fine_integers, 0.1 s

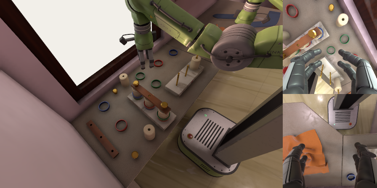R 233 -202 138, 0 0 -100, 0 100 0, 126, tips 18 -74 147, 18 74 147, -18 74 147, -18 -74 147. L 451 271 191, 0 -1 -100, 80 -60 1, 44, tips 18 30 147, 18 -30 147, -18 -30 147, -18 30 147. Base. Camera 111 602 603, 45 -37 -81, -72 -69 -9
23270,-20196,13805,-3,-31406,-13,12610,1842,-7384,14667,1842,7366,14673,-1842,7365,14673,-1842,-7366,14673,45081,27050,19107,28050,13974,-14,4354,1800,2951,14693,1842,-3003,14685,-1842,-2988,14685,-1842,3006,14682,0,0,0

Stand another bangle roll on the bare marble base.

23257,-20199,13805,-1,-31393,-4,12610,1842,-7381,14668,1842,7362,14675,-1842,7362,14675,-1842,-7362,14674,43470,32555,19552,28117,14010,63,4366,1796,2949,14698,1842,-2994,14691,-1842,-2981,14691,-1842,2996,14688,-1,0,-1
